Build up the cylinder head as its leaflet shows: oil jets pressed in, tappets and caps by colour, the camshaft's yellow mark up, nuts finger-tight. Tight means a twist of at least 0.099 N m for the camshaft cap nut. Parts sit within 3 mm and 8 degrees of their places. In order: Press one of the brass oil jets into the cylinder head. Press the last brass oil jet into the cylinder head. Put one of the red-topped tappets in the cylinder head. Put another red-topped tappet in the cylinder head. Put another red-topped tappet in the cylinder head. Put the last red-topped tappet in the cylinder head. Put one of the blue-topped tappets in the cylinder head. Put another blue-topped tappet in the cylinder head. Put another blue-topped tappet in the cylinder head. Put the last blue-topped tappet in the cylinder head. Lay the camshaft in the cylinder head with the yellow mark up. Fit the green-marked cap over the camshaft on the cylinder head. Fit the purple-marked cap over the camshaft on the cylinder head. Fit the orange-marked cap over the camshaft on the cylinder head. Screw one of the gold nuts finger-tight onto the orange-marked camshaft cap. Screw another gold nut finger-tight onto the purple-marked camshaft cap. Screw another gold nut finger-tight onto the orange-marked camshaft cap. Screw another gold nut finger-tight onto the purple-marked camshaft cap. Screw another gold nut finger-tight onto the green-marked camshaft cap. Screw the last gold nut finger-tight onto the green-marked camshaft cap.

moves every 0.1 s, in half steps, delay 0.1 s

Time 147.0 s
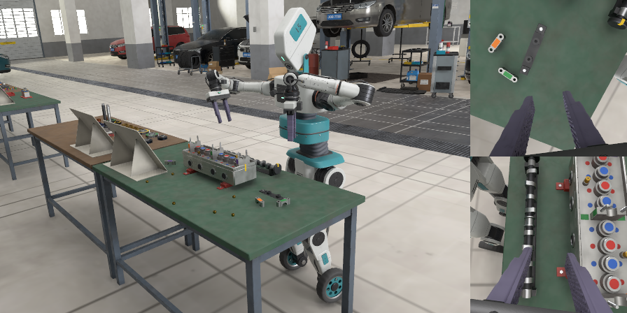C517 R482626823520591464412500453050e500591907 L550623698499600499538501592043e621573674

B499500462
L502500500 B500500478
R500500498
L502502498
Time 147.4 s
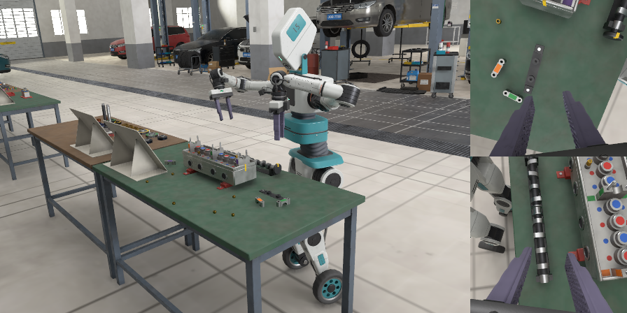C517 R483626829518591462409500458050e508591914 L544623701499600499543501590043e611573673

R500500498
hold
hold
hold
hold
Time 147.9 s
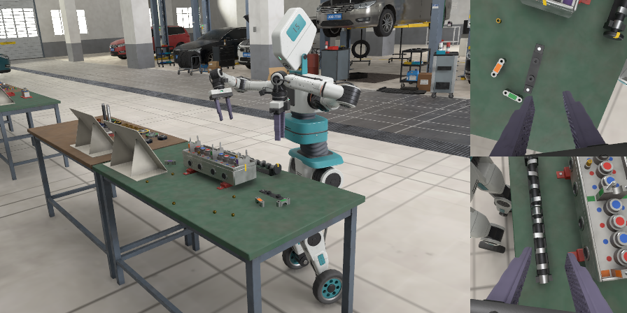C517 R483627829518591463409500458050e508591914 L544623701499600499543501590043e612573673

R504514499 L497508518
R507534495502498500500 L494518540500502500500
R509556495509494505500 L489530565500508500500
R511570495519488511500 L484538583500512500503
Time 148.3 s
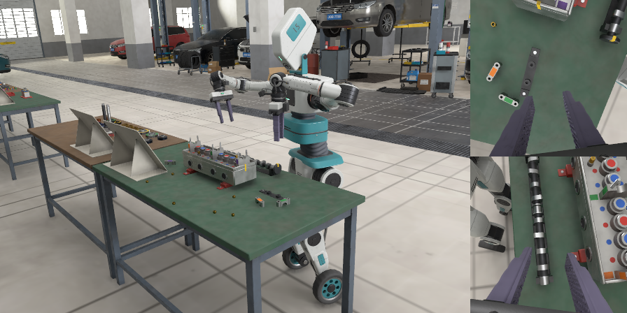C517 R484633828517592466410500456050e508593914 L543627709499600499545501589043e608571673

R513578496524482514500 L485544591500516500500
R512580498526482516500 L485544593502518500505e433466515
R510578499526482518500 L484544595502518500500
R506576501526482518500 L484542595502516500500
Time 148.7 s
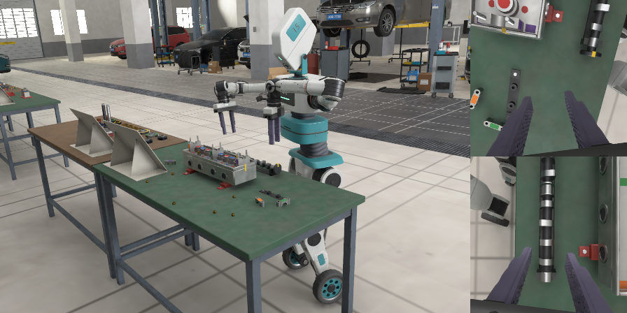C517 R487653827508599489418500443050e503597907 L539638732500600498557502582048e592564676

R502572502522484517500e481514467 L484544595504516501500
R500564502516486514500 L484544595504516501500
R500546502509492509500 L484544595502518500500e400484550
R502530500504498503500 L484544595502518500500e400490560
